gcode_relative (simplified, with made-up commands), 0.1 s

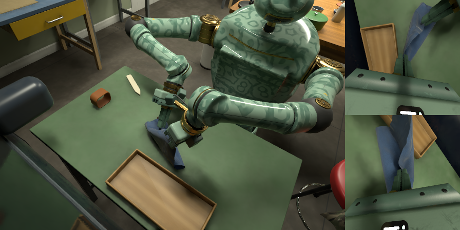R 562 -146 907, 64 17 -75, 72 -48 50, 2. L 638 -41 974, 9 -31 -95, -94 29 -18, 2. Base. Camera 932 125 1505, -55 -34 -76, -59 80 7

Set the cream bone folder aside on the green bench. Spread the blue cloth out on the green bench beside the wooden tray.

T1 G91 G1 X3.0 Y-6.1 Z5.2 A-0.1 B2.1 C1.2 S0.0
T2 G91 G1 X0.0 Y-0.7 Z-2.0 A-0.5 B-0.3 C0.0 S5.4
